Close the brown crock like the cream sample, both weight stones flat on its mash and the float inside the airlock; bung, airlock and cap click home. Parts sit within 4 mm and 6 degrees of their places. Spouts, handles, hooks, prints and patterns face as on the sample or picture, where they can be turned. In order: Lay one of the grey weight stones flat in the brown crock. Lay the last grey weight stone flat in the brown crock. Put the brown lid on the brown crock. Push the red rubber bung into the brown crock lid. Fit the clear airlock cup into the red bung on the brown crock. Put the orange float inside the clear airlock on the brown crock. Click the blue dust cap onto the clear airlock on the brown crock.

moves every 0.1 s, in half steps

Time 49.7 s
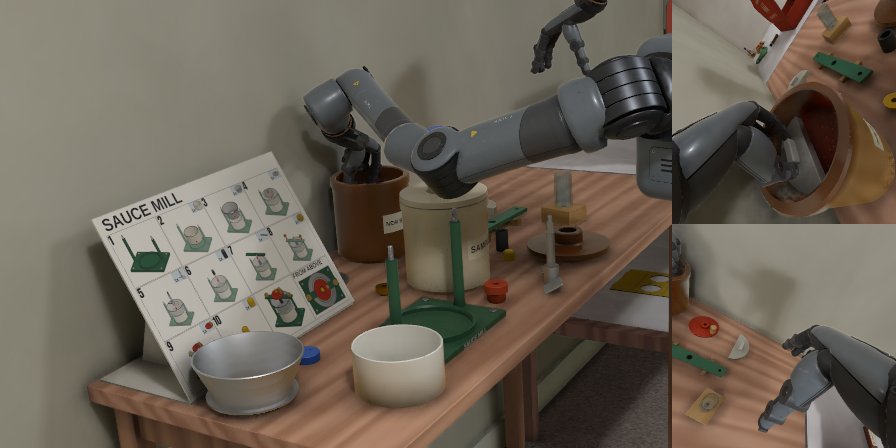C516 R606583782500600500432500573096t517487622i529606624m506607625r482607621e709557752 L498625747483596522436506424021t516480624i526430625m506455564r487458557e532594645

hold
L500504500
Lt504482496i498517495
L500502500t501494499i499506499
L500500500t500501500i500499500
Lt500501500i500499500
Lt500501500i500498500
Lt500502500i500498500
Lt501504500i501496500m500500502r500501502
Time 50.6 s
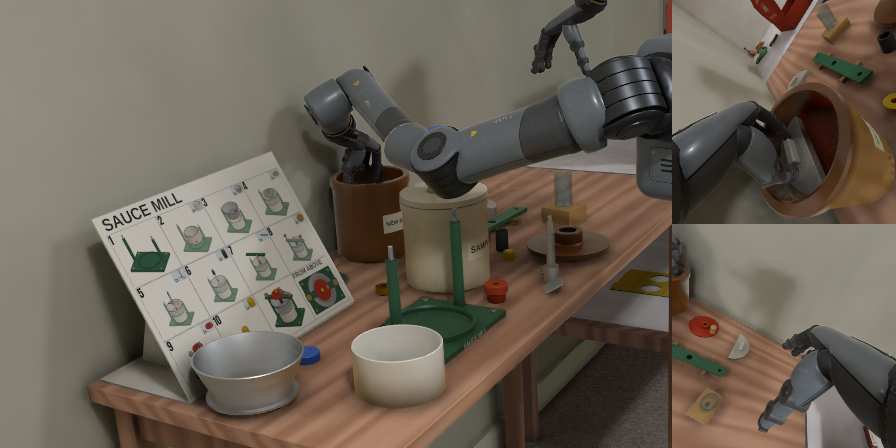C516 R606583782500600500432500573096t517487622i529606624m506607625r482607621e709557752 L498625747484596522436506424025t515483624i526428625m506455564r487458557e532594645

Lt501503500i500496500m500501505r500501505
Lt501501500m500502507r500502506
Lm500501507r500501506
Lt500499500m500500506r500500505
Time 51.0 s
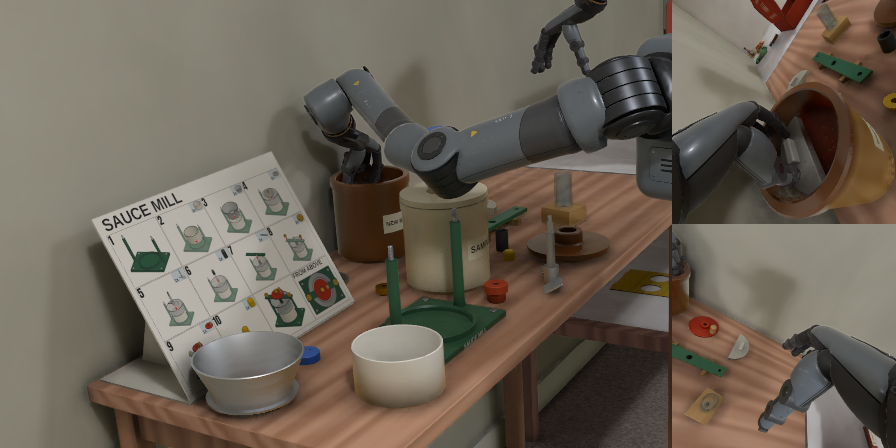C516 R606583782500600500432500573096t517487622i529606624m506607625r482607621e709557752 L498625747484596522436506424028t516485624i526424625m506457571r487460563e532594645

L500496500
L500478500r500500502
L499456498m500500501
L500436496
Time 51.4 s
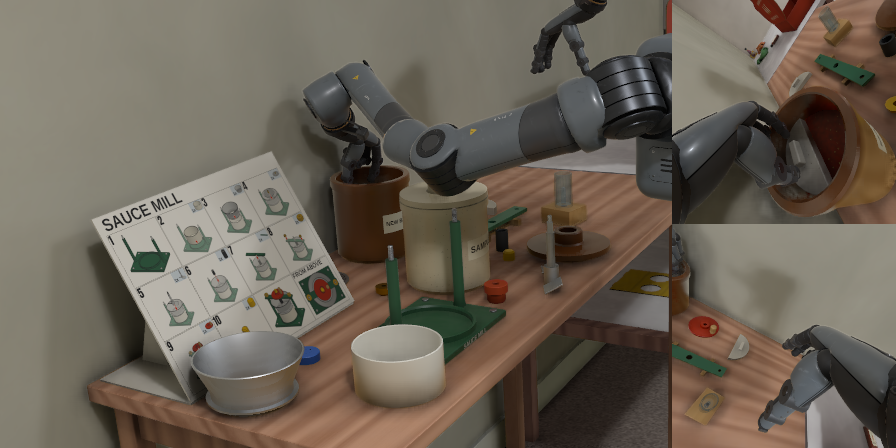C516 R606583782500600500432500573096t517487622i529606624m506607625r482607621e709557752 L498621747484596522436506424028t516484624i526424625m506456574r487460566e532592646

L499424487
L498426457e477482462
L495432426
L494438408
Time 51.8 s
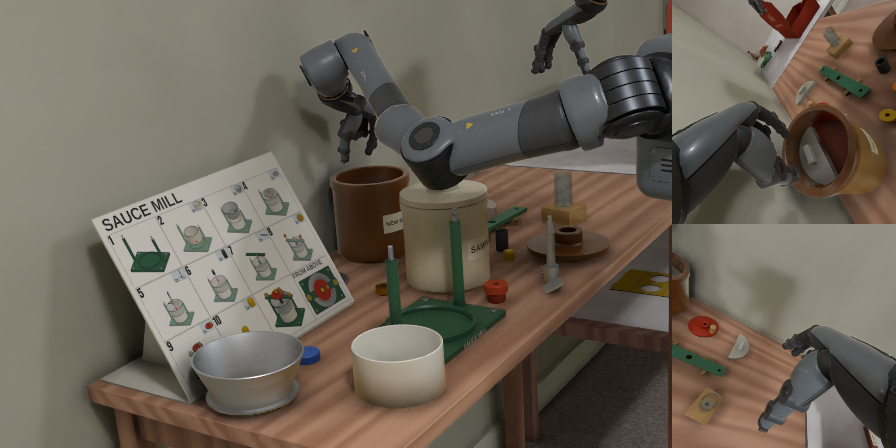C516 R606583782500600500432500573096t517487622i529606624m506607625r482607621e709557752 L497605739483596522436506424028t516484624i526424625m506456575r487460566e527588638

L494442408
L497458429499500498500
L499474456
L499488479
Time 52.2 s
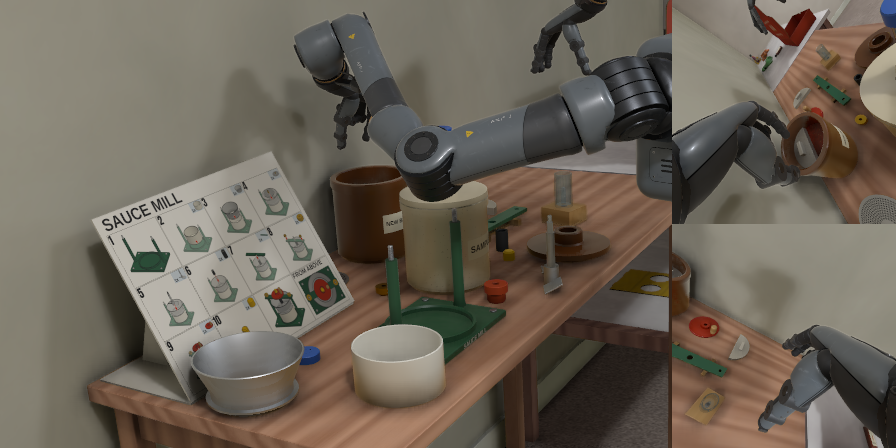C516 R606583781500600500432500573096t517487622i529606624m506607625r482607621e709557752 L497596723483596522436506423028t516484624i526424625m506456575r487460566e524589626

hold
hold
hold
B500500501
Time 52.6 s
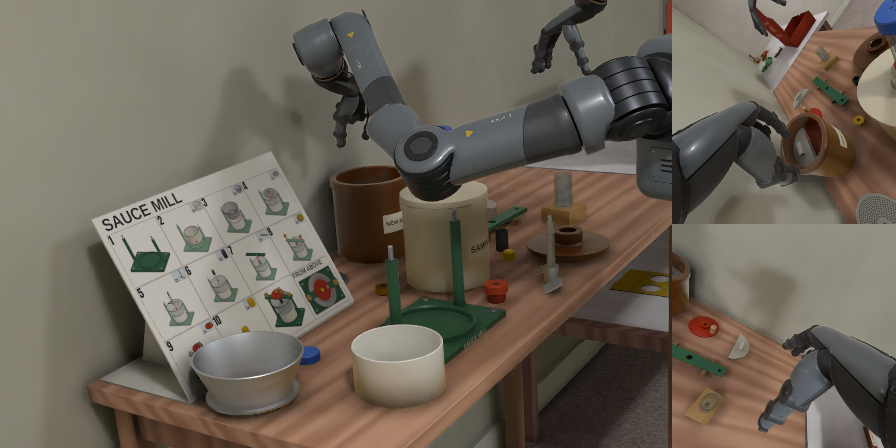C516 R606583782500600500432500573096t517487622i529606624m506607625r482607621e709557752 L496595723484596522436506423028t516484624i526424625m506456575r487460566e524588626

B500500510
B500500527
R497500499 L498500497 B500500547
B500500560
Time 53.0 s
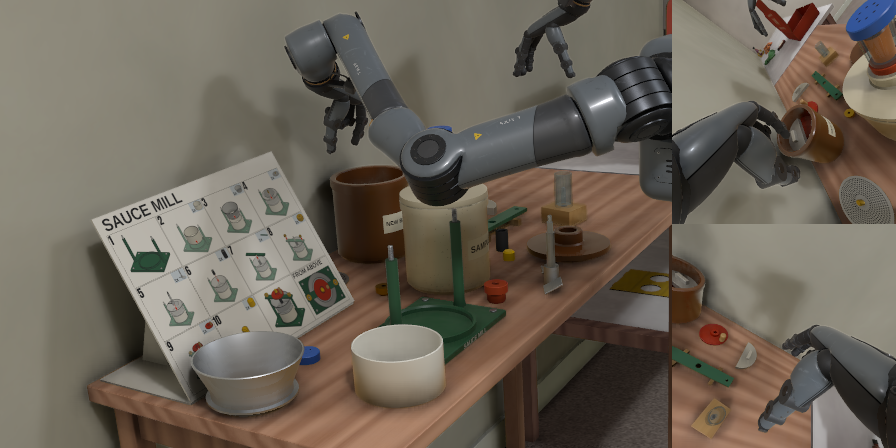C516 R593583778500600500426500567096t517487622i529606624m506607625r482607621e701557756 L490595709482596520443506418028t516484624i526424625m506456575r487460566e525588618

R494498494 L493502492 B500500564
B500500558
B500500545
L505498504 B500500526
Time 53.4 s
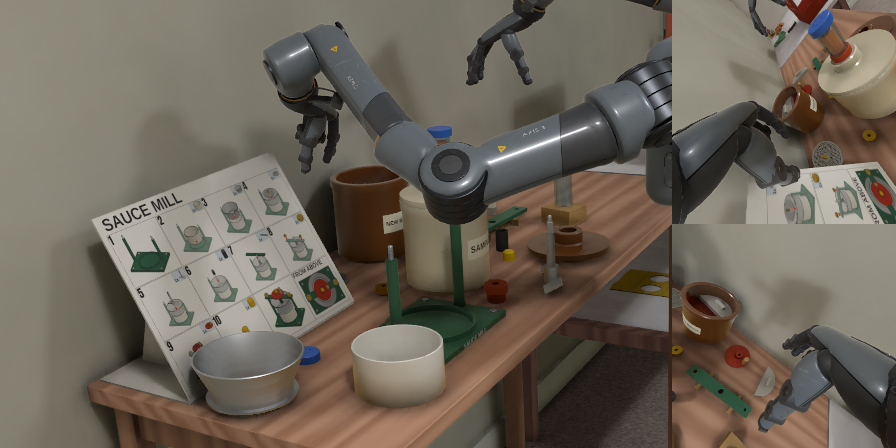C516 R570583766500600500416500554096t517487622i529606623m506607625r482607621e679557763 L479595681479596517457507410028t516484624i526424625m506456575r487460566e530588596

R505500504 L506498506
R505500504 L504498507
hold
hold
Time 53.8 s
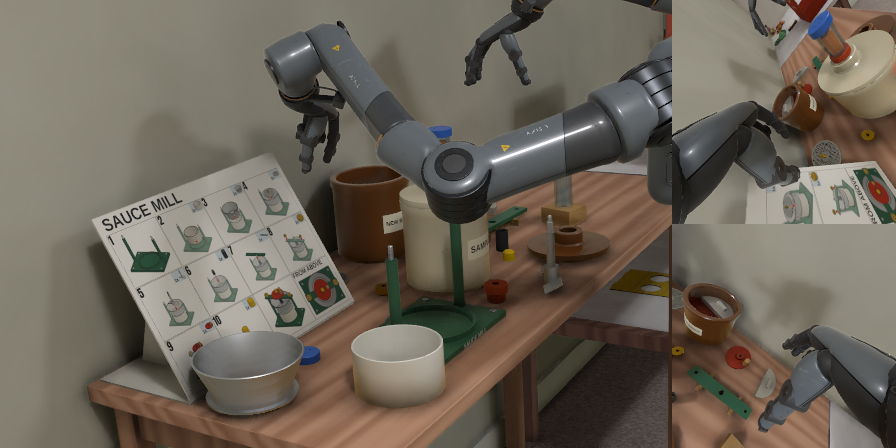C516 R571583766500600500416500554096t517487622i529606623m506607625r482607621e677557764 L480595682479596517457506410028t516484624i526424625m506456575r487460566e531588595

R499500498
hold
hold
hold
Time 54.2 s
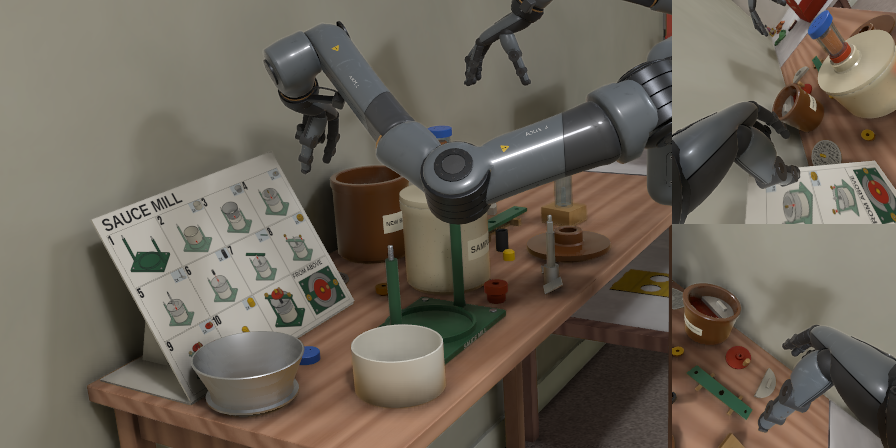C516 R570583766500600500416500554096t517487622i529606623m506607625r482607621e677557764 L479595682479596517457506410028t516484624i526424625m506456575r487460566e531588595

hold
hold
hold
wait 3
Lt500501501i500497501m500500502
